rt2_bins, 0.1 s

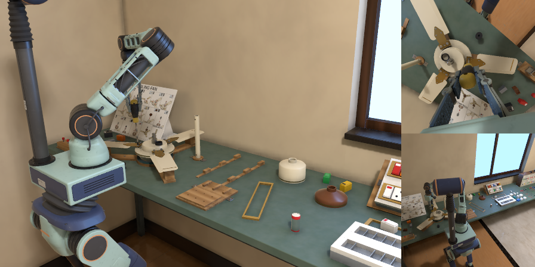R 404 215 255, 1 -2 -100, -78 63 -2, 31. Base. Camera -651 -1167 689, 69 65 -31, 67 -74 -3

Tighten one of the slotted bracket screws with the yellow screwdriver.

0 129 128 128 128 128 87 215 128 128 128
